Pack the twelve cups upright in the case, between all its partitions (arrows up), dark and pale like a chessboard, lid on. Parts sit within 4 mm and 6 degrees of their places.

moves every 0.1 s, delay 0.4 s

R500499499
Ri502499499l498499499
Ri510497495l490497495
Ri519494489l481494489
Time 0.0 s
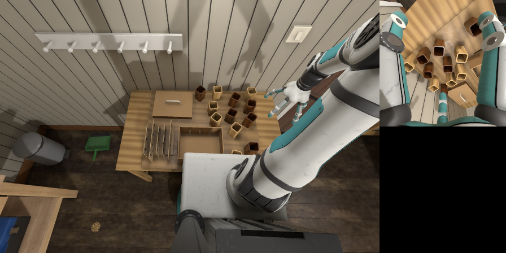C565 R611668354500600500400500504159t500410647i585472647m553573647r447573647l415472647e569535293

Ri518494489l482494489
Ri516495489l484495489
Ri512496491l488496491
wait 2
R499500499500501500500
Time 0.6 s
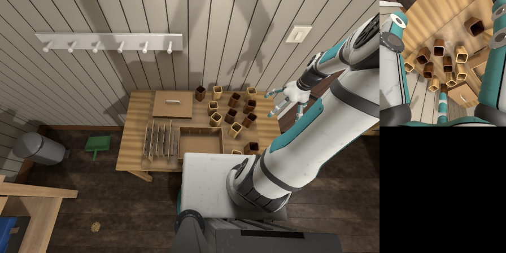C565 R611668354500600500400500504159t500410647i603466637m553573647r447573647l397466637e569535293

R493500498500504500500t500504500m498497500r502497500
R486501498500508500500t500507500m496494500r504494500
R478501497500513500500t500510500m494492500r506492500
R472502496500516500500t500510500m494492500r506492500
R470502497501518500500t500509500m494492500r506492500
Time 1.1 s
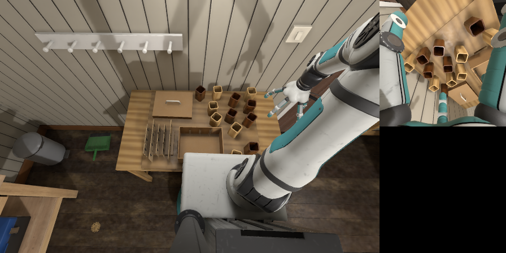C565 R611668354500600500400500505159t500410647i613463629m553573647r447573647l387463629e569535293

R469503497500518500500t500507500m494491500r506491500
R470503497500518500500t500505500m494491500r506491500
R470503497500518501500t500505500m494491500r506491500
R470503497500519501500t500506500m494491500r507491500
R470502497500519500500t500507500m493491500r507491500
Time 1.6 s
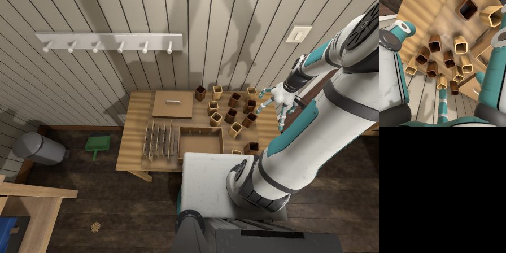C565 R597670353500600500406500533134t500425647i613463629m544561647r456561647l387463629e564533291

R470502496500518500500t500508500m493491500r507491500
R470503496501518501500t500508500m493491500r507491500
R470503497501518501500t500508500m493491500r507491500
R470502497500518500500t500508500m493491500r507491500
R470503497500518500500t500509500m493490500r507490500
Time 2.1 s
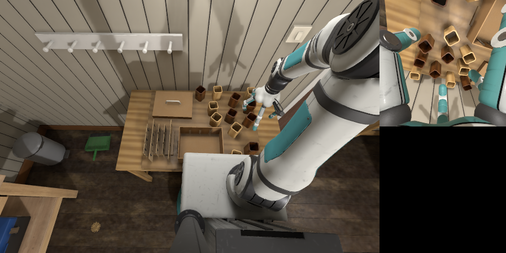C565 R580671352501600500423501564106t500434647i613463629m534547647r466547647l387463629e558532290

R470503497500519501500t500510500m493490500r507490500
R471503497500519501500t500510500m493490500r507490500
R471502497500518501500t500511499m493490499r507490499
R470502497500518501500t500511499m493490499r507490499
R470503497500518501500t500511500m493490500r507490500
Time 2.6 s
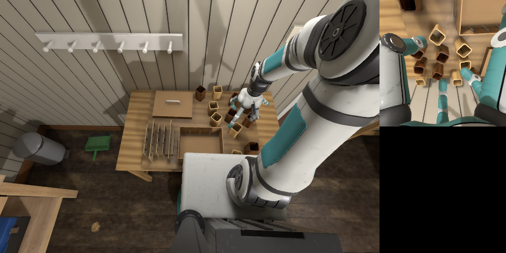C565 R563673351501600500450500587074t500448647i613463629m524533647r476533647l387463629e553531288

R471503496500518501500t500511500m493491500r507491500
R471503497500519500500t500511500m494491500r506492500
R471503497501519500500t500511500m497495500r503495500
R471503497501518501500t500511500m497497499r502496499
R471502497500518501500t500511500
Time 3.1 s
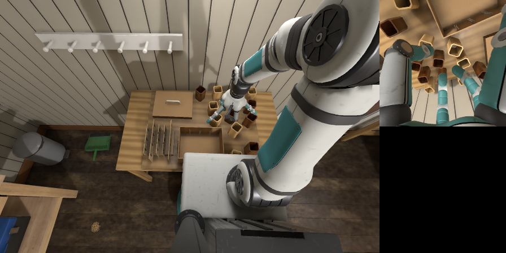C565 R546675349500600500483500599040t500464647i613463629m514519647r486519647l387463629e548531289

R470502497500518501500t500502498m497497498r503497498
R470503497500518501500t500508495i497501502m494492495r506492495l503501502
R471503497500519501500t500502500i500501500m500500501r500500501l500501500
R471502497500519501500t500501502i501500499l499500499
R471502497500518501500t500500503
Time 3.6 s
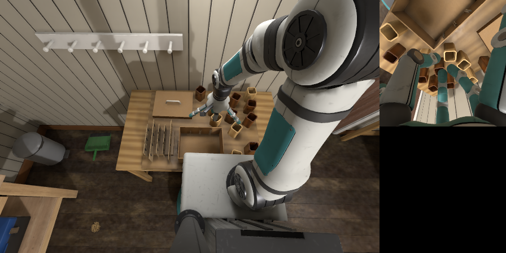C565 R529677348501600500519500598017t500481647i613463629m509513646r491512646l387463629e542531290

R471503497500518501500t500503498i500499500m498498498r502498498l500499500
R471503497500518500500t500501500i500499500m501500500r500501500l500499500
R471502497500519500500m501501500
R471503496500519501500
R471502497500518501500i500501500l500501500
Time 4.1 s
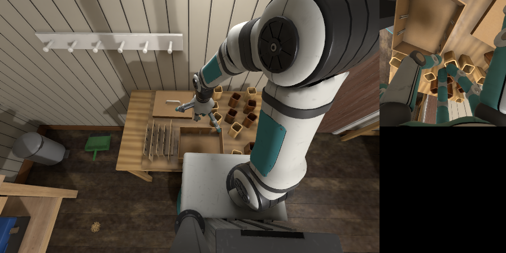C565 R512679347500600500552500585014t500484647i613464629m508512647r491511647l387464629e536533293

R471502497500518501500
R471503497500518501500
R471503497500518500500i502499498l498499498
R471502497500519500500
R470502497501519501500
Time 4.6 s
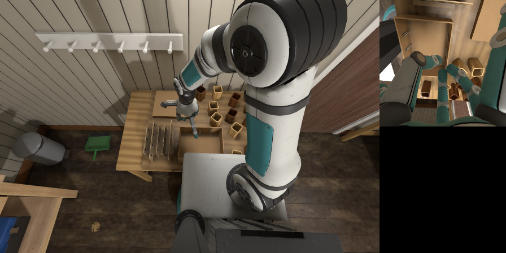C565 R495681346500600500579500561014t500485646i612463630m509512646r491512647l388463630e528535295

R471502497501518501500
R471503497500518501500i500500499l500500499
R472502497500518501500
R474502497500516500500i501500499l499500499
R480501497500512500500i502499498l498499498
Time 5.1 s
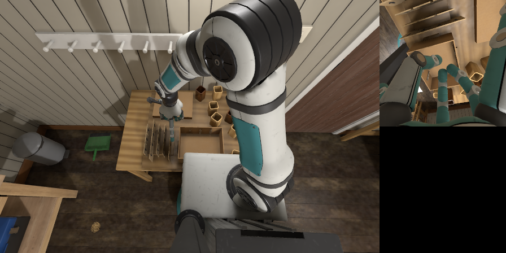C565 R478683345500600500596500530015t500484646i613463629m509512646r491512647l387463629e519539297

R487501498500508501500i502499498l498499498
R495500499500504501500i504499497l496499497
hold
Ri502500498l498500498
Ri501500499l499500499
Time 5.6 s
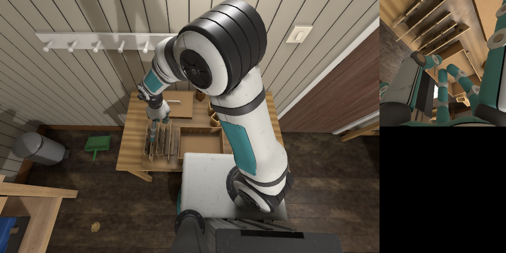C565 R464684343500600500600500501015t500484646i610464632m509512646r491512647l390464632e512543298

hold
hold
R502498498
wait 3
B496500500
B483501500
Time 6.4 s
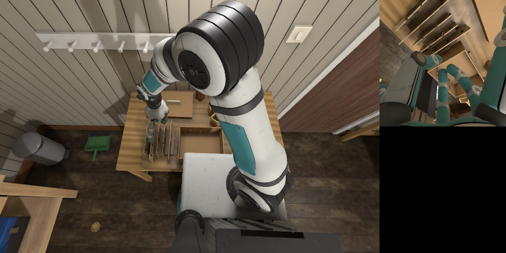C565 R463685343500600500600500499015t500484646i613464629m509512646r491512647l387464629e511543298

B468501500
B459502500
B461502500
B471501500
B488500500
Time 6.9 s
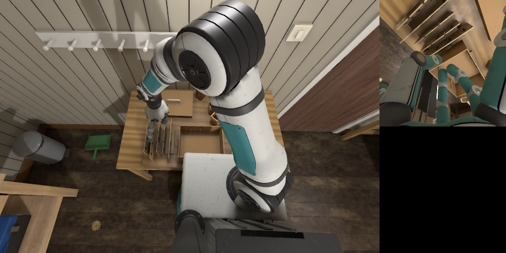C565 R463685342500600499600500499015t500484646i613464629m509512646r491512647l387464629e511543297

hold
hold
hold
hold
hold
